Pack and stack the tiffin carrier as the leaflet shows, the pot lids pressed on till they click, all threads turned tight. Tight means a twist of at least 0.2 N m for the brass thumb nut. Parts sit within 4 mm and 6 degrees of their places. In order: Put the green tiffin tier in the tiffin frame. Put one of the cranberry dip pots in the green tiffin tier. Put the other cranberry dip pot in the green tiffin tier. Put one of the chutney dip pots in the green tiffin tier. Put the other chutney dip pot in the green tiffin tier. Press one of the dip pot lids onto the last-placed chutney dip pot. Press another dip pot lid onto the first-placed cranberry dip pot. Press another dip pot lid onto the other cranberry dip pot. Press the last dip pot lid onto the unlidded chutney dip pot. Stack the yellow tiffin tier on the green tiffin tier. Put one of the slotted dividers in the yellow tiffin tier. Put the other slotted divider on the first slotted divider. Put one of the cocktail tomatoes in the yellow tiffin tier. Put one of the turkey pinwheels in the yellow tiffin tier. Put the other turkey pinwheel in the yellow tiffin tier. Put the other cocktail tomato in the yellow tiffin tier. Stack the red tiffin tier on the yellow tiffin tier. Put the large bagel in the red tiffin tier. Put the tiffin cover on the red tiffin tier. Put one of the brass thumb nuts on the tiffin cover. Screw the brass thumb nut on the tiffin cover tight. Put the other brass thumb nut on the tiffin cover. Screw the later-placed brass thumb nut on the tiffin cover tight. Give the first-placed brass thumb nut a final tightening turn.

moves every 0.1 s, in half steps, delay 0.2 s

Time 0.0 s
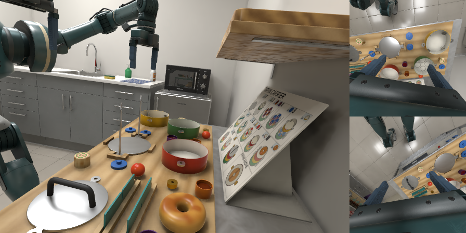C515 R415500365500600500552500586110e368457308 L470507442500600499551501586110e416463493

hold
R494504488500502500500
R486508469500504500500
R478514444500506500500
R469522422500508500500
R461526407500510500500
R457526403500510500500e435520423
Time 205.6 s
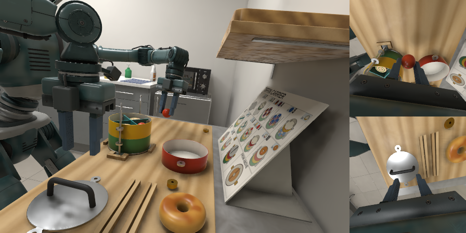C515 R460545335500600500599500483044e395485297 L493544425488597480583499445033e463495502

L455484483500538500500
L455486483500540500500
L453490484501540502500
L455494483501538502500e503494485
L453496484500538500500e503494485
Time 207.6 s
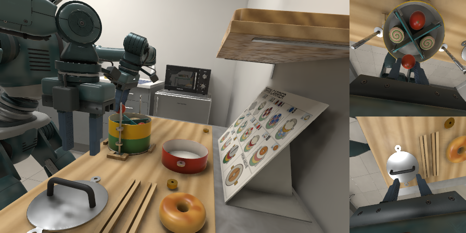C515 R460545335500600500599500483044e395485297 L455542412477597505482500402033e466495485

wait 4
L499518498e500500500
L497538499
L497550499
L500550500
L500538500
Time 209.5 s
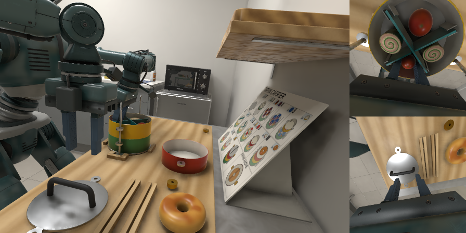C515 R462546338501600500599499483040e399484299 L455556412477597504482500402041e466501485

R558514591500500500496e588486558 L503430505
R560516595 L507414514
R560518595502502499496 L519418537500498496500
R561518597 L530430563499494494500e488460565
R561516597499500498496 L534438579498494492500
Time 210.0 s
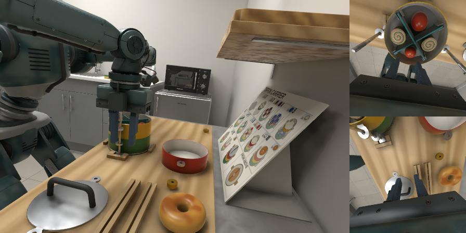C515 R477550361500600500598500482029e420482314 L456539415478598504483500402041e466493489

R559516598 L537442584500494491500
R559516596 L540454585500494491500
R558516590502500499500 L541468589501494493500
R548518575 L541496593500494491500e467500580
R535520554 L541520593500494491500
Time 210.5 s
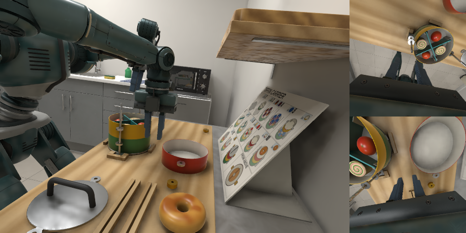C515 R492554386500600500598500482025e438485337 L466526437485599502488500401041e460487509

R521518527499500498497 L541532593500494491500
R508516507 L541534593502494490500
R501510497 L541534593502494490500
R499504498502500499500 L541536593502494490500
L541534593500494491500e452514556
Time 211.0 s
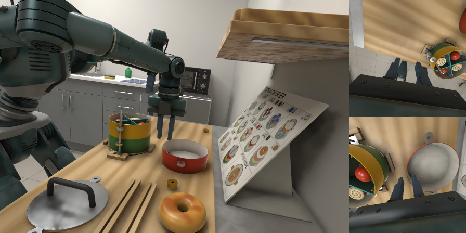C515 R497558393500600500598500482022e442489345 L477533461494600501494500400041e450492529

L539534588500494491500
L531530569501494493500
L520528548502496495500
L513522525
L505518509
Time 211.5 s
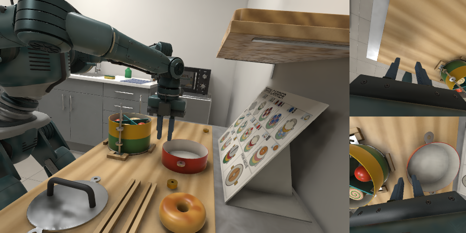C515 R497558393501600500598499482022e442489344 L486541481500600500499500400041e440496540

hold
hold
hold
R500516500498502501500
R500530500
R500540500
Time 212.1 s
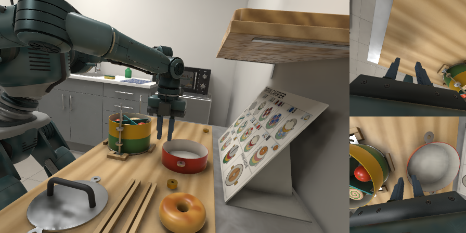C515 R497558393501600500598499482022e442490345 L487543482501600501499501400041e439497540

R502536499e504510507
R500528500e503508505
R501518502
hold
R500504500
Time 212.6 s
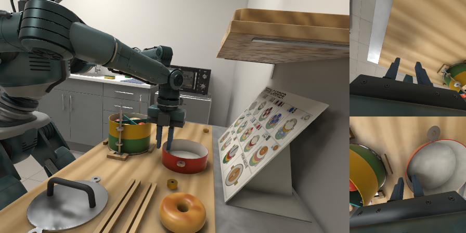C515 R497567393500600500598500481022e442493346 L487543482501600501499501400041e439497540

hold
R500500500500500500478
hold
hold
hold
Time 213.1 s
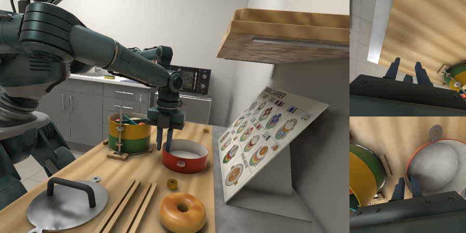C515 R497568393500600500598500481008e443493346 L487543482501600501499501400041e439497540

hold
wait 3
R498478501
R494452501
R483424506
R468410512
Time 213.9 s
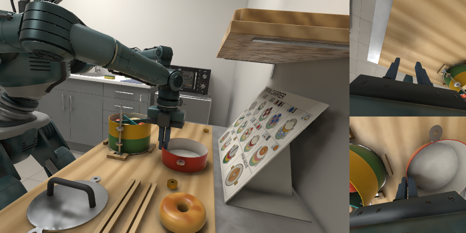C515 R497563393500600500598500481004e442491345 L487543482501600501499501400041e439497540

R457400518
R450400521
R438410528
R426420531
R416432534e478450491
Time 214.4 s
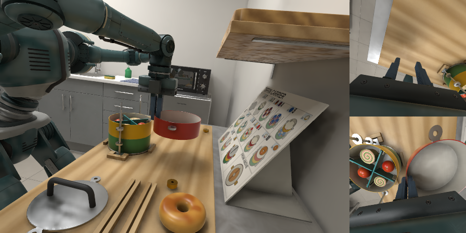C515 R486539398500600500598500481004e437477341 L487543482501600501499501400041e439497540

R413436536501498502500e476448497
R411440537
R412444539
R414464538 L500500500
R421490534
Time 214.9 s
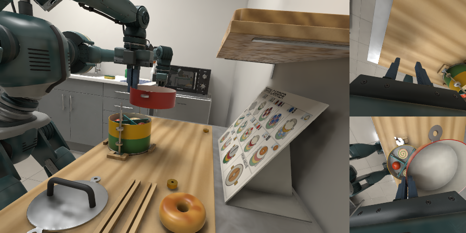C515 R463523407500600500598500482004e431465340 L487543482501600501499501400041e439497540

R450524521
R482546509
R498544501
R502528499
hold
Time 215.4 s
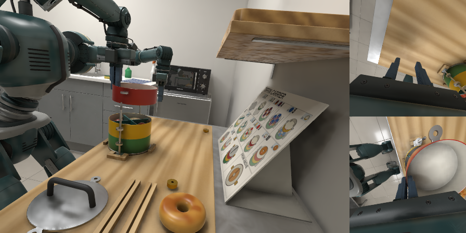C515 R453528412499600500598501482004e432465341 L487543482501600501499501400041e439497540

hold
hold
R500500500499500498500
hold
hold
hold
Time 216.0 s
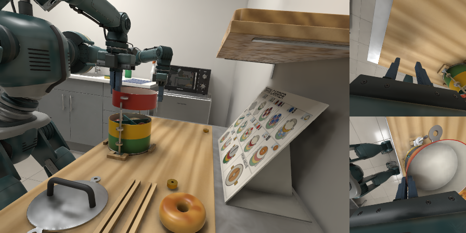C515 R453530412500600500598500482004e432465341 L487543482501600501499501400041e439497540

R492506502
R486514503499502498500
R488516502
R495514503
R498512501
R498512501e502500504
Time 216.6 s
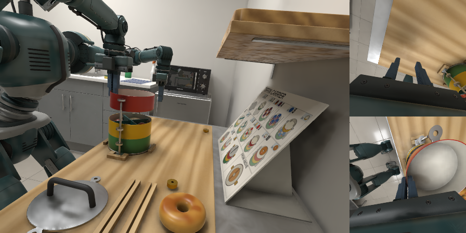C515 R450532412500600500598500481004e432466341 L487543482501600501499501400041e439497540

R500518500e504502503
R500524500e504504503
R500530500
R500532500
R500526500
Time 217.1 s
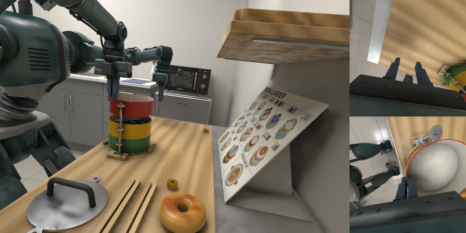C515 R450538412500600500598500481004e434467342 L487543482501600501499501400041e439497540

R500516500
hold
R500502500
hold
hold
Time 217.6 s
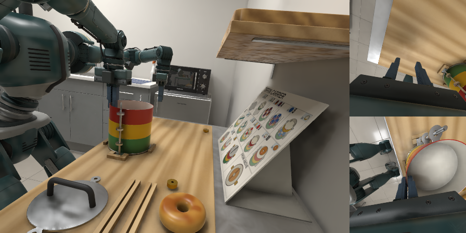C515 R450542413500600500598500481004e434469342 L487543482501600501499501400041e439497540

R500502500500500500510
hold
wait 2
R500488500
R500468500
R501442497500500500540
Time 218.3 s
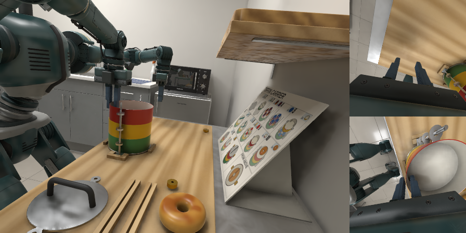C515 R450542412500600500598500481014e434469342 L487543482501600501499501400041e439497540

R503420496498500501540
R519424476498496501540
R541452445496490502540
R559484418496486502540
R566500410496484500540e483516455
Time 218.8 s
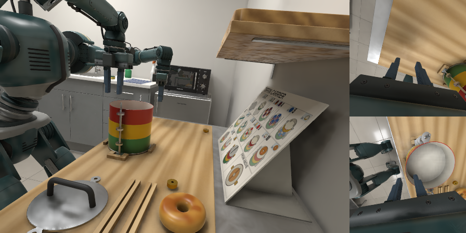C515 R453527409500600499599500483039e430464338 L487543482501600501499501400041e439497540

R566506410496482500540
R565508412493482499540
R565520412493484499539
R562534416495486498500
R562542419495486498500
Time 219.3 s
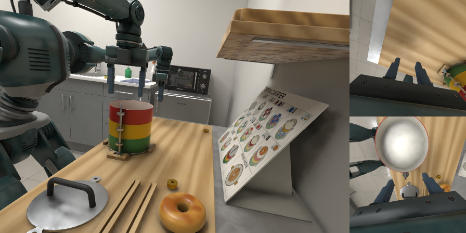C515 R469527386500600495600500498084e427470327 L487543482501600501499501400041e439497540

R560546420495484498500
R560548420495484498500
R560548420495486498500
R561548421496486497500e506526495
R561548421496486497500
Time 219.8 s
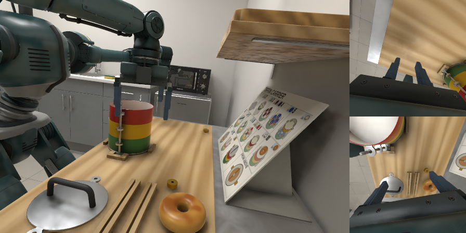C515 R485538365501600491599500512110e427479322 L487543482501600501499501400041e439497540

R561546421495486498500
R560548420495484498500
R559546422495484498500
R559546422496486497500
R554542434496488497500
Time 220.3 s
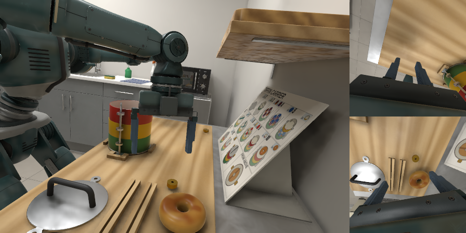C515 R500551344503599487597500525110e430487323 L487543482501600501499501400041e439497540

R540538450496490497500
R526530471497494499500
R511522487
R504514500
hold
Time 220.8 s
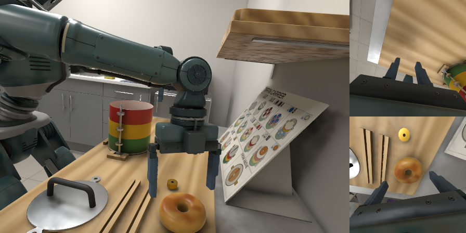C515 R510561330505599485594501533110e435495328 L487543482501600501499501400041e439497540

hold
hold
hold
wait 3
R499516498502498499500
R501534497
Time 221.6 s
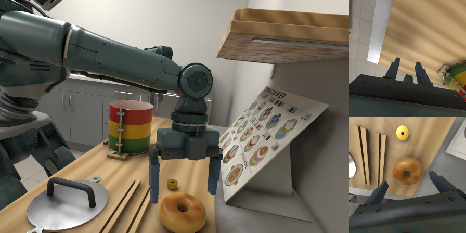C515 R511562331505599485594500533110e435495328 L487543482501600501499501400041e439497540

R501544497
R501542502
R501532502
R500524500
hold
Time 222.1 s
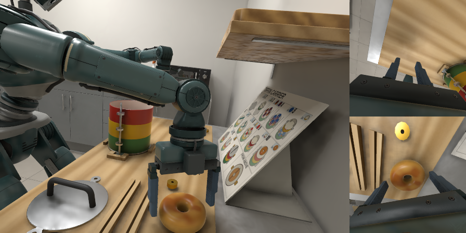C515 R511570330506599486594500534110e435500329 L487543482501600501499501400041e439497540

hold
hold
R500500500501500502496
hold
R500500500500500500496
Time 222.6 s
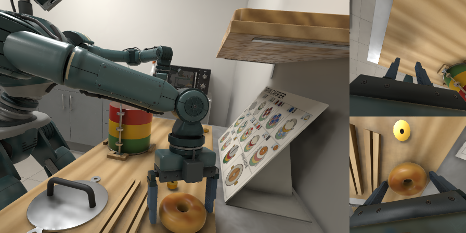C515 R511572330506599486594500534108e435501329 L487543482501600501499501400041e439497540

R500500500
R500500500500500500496
hold
R500500500500500500496
R500500500
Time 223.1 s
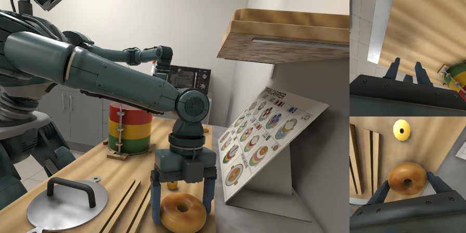C515 R511572330505599486594500534098e436501329 L487543482501600501499501400041e439497540

R500500500500500500496
hold
R500500500500500500496
hold
R500500500500500500496
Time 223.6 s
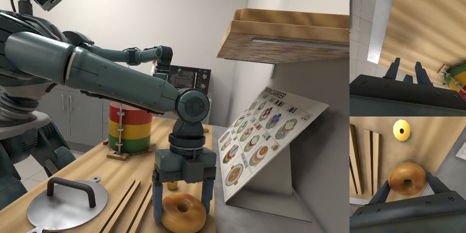C515 R511572330505599486594500534090e435501329 L487543482501600501499501400041e439497540

hold
R500500500500500500496
hold
R500500500500500500506
R498488501
R497466504500500500506
R489446522
R473434548
R460434570
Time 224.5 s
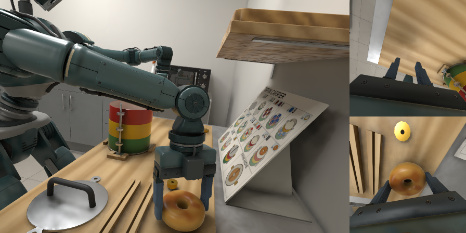C515 R510568331505599486594500534087e434497328 L487543482501600501499501400041e439497540

R455436582501500502506e485450488
R451440588e489452497
R451440588e493454504
R450440587
R449440589
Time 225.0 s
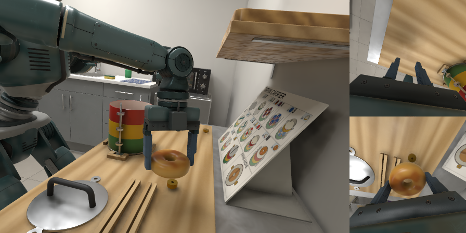C515 R500552350505599486594500534087e431485325 L487543482501600501499501400041e439497540

R449440589
R449440589
R451440588
R451440588
R450444591
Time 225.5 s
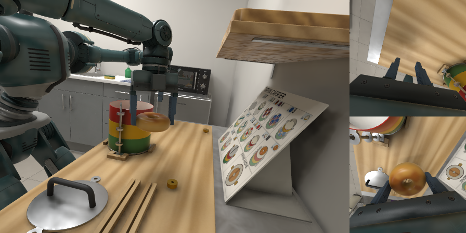C515 R487536373505599486594500534087e431475329 L487543482501600501499501400041e439497540

R448452592e507460548
R448472595
R446502596
R452526586
R462534567
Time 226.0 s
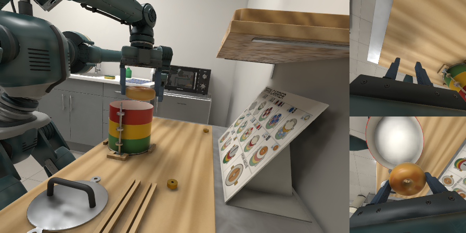C515 R474525397505599486594500534087e433467342 L487543482501600501499501400041e439497540

R477530543
R490524519
R497516504
hold
hold
